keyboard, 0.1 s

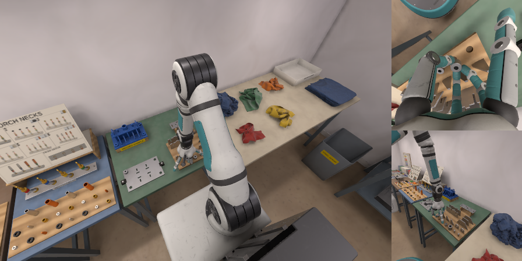R -52 875 470, 0 100 1, -49 -1 87, 18, tips 0 -20 146, 100 -33 140, 9 12 146, -9 12 147, -100 -33 139. Base. Camera 1733, 0 79 62, 100 0 0

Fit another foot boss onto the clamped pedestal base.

> a19 r3 s9 q2 x15 little 2 1 1
